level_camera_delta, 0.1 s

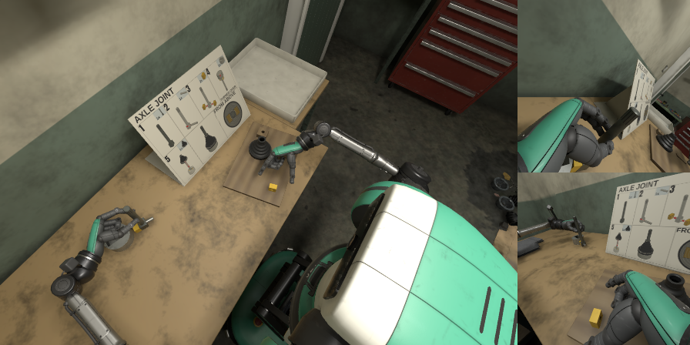R 135 790 401, -17 71 -68, -97 -1 24, 69, tips 15 -10 123, 15 103 124, 7 44 74, -10 41 66, -22 39 60. L -304 765 234, 78 29 55, 56 5 -83, 12, tips 15 -32 124, 23 -59 125, 6 -59 125, -10 -43 56, -22 -42 51. Base. Camera 867, 8 88 46, 100 -9 0

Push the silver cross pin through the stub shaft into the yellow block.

R499515494500499499478t500516501i500484501m500500500r500500499l501500499 L500499500500500500488t504479492i499510496m500508497r500501501l500500500 B500500500
